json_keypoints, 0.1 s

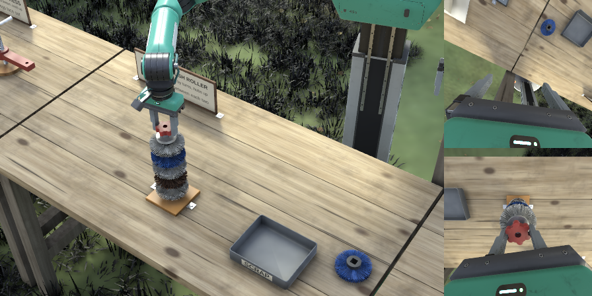R 583 -494 279, 0 0 -100, -13 -99 0, 48. L 475 250 486, 0 0 -100, 0 -100 0, 110. Camera 1862 149 1518, -69 -26 -68, -32 95 -3
{"right": {"points": [582.6, -494.2, 398.7, 587.1, -460.7, 278.7, 578.5, -527.9, 278.8]}, "left": {"points": [475.2, 249.5, 605.9, 474.9, 184.6, 485.9, 474.9, 314.6, 486.0]}}

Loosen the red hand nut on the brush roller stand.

{"right": {"points": [581.7, -494.9, 397.6, 571.3, -467.9, 277.6, 592.3, -521.9, 277.6]}, "left": {"points": [475.1, 249.3, 606.0, 475.0, 184.3, 486.0, 474.9, 314.3, 486.1]}}
